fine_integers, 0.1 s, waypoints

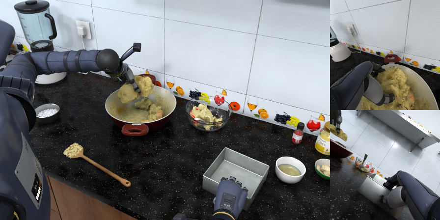R 597 26 954, 40 62 -68, 45 52 73, 7, tips 15 34 124, 21 58 125, 4 53 125, -12 51 122, -29 53 109. L 437 507 1068, 47 1 -88, 3 -100 1, 52, tips 16 -9 125, 21 -75 125, 4 -78 125, -12 -80 122, -28 -76 109. Camera 261 -498 1649, 23 79 -57, 96 -28 0
59709,2592,95398,8971,25692,11519,682,1497,3375,12388,2061,5772,12502,412,5342,12453,-1240,5097,12192,-2851,5312,10896,43656,50663,106786,-30465,-493,-7560,5206,1629,-943,12463,2119,-7532,12536,371,-7767,12498,-1248,-7961,12151,-2824,-7573,10877

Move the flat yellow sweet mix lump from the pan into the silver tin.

59664,2566,95383,8959,25659,11583,0,1465,3888,12209,2028,5331,12343,413,5376,12449,-1239,5124,12190,-2818,5232,10868,44143,49552,110349,-30550,1465,-9002,3706,1626,-3275,12105,2088,-6500,12325,376,-7201,12396,-1239,-7747,12144,-2767,-7354,10871
